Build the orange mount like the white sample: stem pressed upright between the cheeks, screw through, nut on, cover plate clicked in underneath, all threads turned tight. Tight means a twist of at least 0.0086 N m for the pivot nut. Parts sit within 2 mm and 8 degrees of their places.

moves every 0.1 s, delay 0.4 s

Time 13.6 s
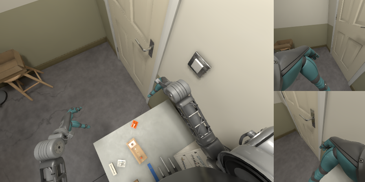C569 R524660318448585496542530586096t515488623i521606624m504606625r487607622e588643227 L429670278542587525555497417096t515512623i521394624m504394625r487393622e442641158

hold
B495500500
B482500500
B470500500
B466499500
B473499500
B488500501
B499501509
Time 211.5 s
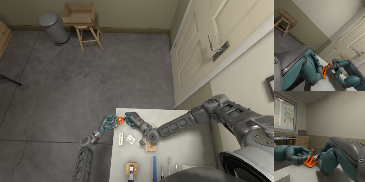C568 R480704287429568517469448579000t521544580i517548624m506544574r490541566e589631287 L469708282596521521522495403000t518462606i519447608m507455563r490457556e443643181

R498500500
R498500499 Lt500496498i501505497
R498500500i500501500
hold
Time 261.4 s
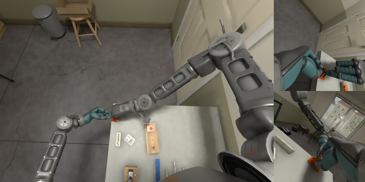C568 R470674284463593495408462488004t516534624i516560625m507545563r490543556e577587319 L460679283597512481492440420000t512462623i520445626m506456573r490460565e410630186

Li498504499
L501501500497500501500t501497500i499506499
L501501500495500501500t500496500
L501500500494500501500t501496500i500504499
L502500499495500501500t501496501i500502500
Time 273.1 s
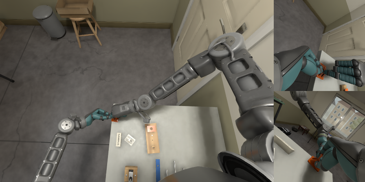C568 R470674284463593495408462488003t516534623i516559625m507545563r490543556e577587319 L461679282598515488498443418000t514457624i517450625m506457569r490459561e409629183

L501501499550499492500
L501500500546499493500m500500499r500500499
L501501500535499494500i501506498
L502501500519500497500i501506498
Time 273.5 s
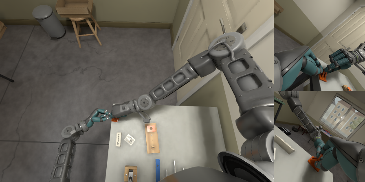C568 R470674284463593495408462488004t516534623i516559625m507545563r490543556e577587319 L461679282599510496495505400000t513458624i517449625m506457569r490459561e424639180

L502501500507500499500
Lr500500501
Li501507498
Rt500509498 Lr501500500
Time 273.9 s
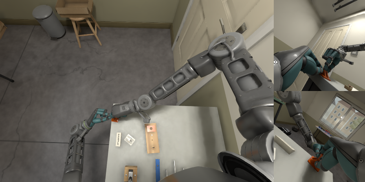C568 R470674284463593495408463488004t516534623i516559625m507545563r490543556e577587319 L461678282600502500499558419000t514458625i516447626m506457568r490459561e436642196

Li501507498r500500499
Lt501497499i501505499m500500501r500501500
Lr500500501
Lt501498499m500500501
Lm500500501r500500501
hold
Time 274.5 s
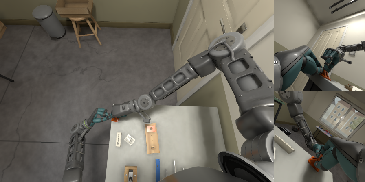C568 R470674284463593495408463488004t516533624i516559625m507545563r490543556e577587319 L461678282600502500498560420000t514457624i517447626m506457569r490459561e436641199

Lt501497498
Lm500500499r500500499
Li501504499
L500501499t501497499i501503499
L498502500501501499500t501498499
L497502500492502501500m500500499
L498500500476501504500r500499499e487503467
L499500498465500506500i500501499
L499500498457499507500t500497498
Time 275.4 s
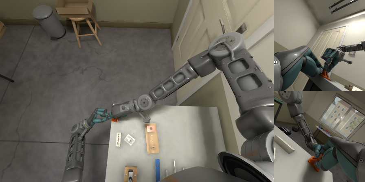C568 R470674284463593495408463488004t516533624i516559625m507545563r490543556e577587319 L461678282600502499498560420000t514458623i518448626m506457569r490459561e436641199

L500500501452499508500i501500500e460485465
L500499501452499508500r500501501
L499499501453499507500i500499500
L500500501456499507500r499500500
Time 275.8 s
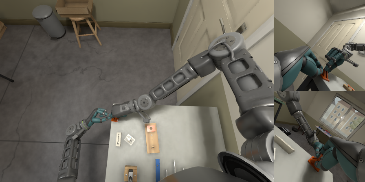C568 R470674284463593495408462488004t515534624i516559625m507545563r490543556e577587319 L460679282600507495493527404000t514460624i518450625m506457568r490458560e431641190

L501500501462500506500r500500499
L502500500472500505500t501496499i500499500
L504500500486500502500e490491509
L504500499503500499500
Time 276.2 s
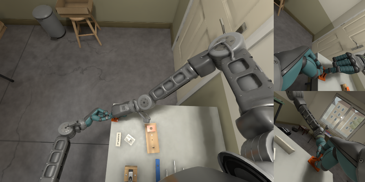C568 R470674284463593495408462488003t515534624i516560625m507545563r490543556e577587319 L461679282598514488495458409000t513461623i519450625m506457568r490459561e414633181

L503500499521500496500t501495499
L503500499536500494500i500500499e530524480
L502500499544500492500t502495499i500501499e552535482
L502501498548499491500t502495500
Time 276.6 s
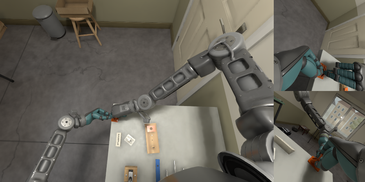C568 R470674284463593495408462488003t515534624i516559625m507545563r490543556e577587319 L461679282598515484498432427000t513461623i518451625m506457568r490459560e405626186

L502502498550499491500t502494499
L500501498551499491500t502495499i499499500
L500501499547499492500t502496500i499498501m500500502r500500502
L501501500542499493500i499499500m500500503r500500503
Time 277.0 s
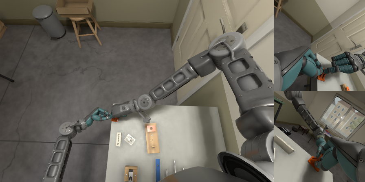C568 R470674284463593495408462488003t515534624i516559625m507545563r490543556e577587319 L461678282599512490493478403000t513460623i518452625m506457568r490459560e417635181

L500502500528500495500t501497500i499500500m500500503r500500503
L498502500512500497500t501497499m500500502
L497502499491500501500t501495499i500504499m500500502r500500501
L499501499472500505500t502495499i501506498m500499500
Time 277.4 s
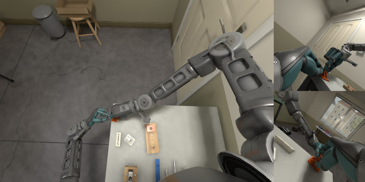C568 R470674284463593495408463488004t515534624i516559625m507545563r490543556e577587319 L461678282600505497495545411000t514459624i518450625m506457569r490459561e434642190

L499501498461500507500m500500498r500500499e489504451
L499500499455499507500i501506498m500500498
L500500500452499508500
L500500500452499508500m500500499r500500499
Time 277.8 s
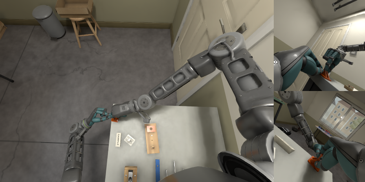C568 R470674284463593495408463488004t516534624i516559625m507545563r490543556e577587319 L461678282600503497496550414000t513458624i517448626m506457572r490459564e436641199

L500499501453499508500r500500499
L500500501457499507500m500500499r500500499
L500500501464499506500t502496498i501505498
L502500500476500504500
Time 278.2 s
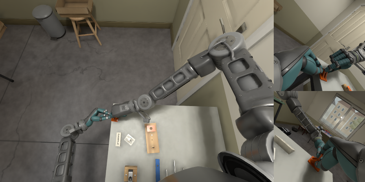C568 R470674284463593495408462488004t515534624i516559625m507545563r490543556e577587319 L461679282599512491493486401000t513458625i517448626m506456570r490459563e427640181

L504500499490500501500r500500499
L505500498509500498500i501504499m500500499
L503500498527500495500e514509486
L503500498539500493500i501506498
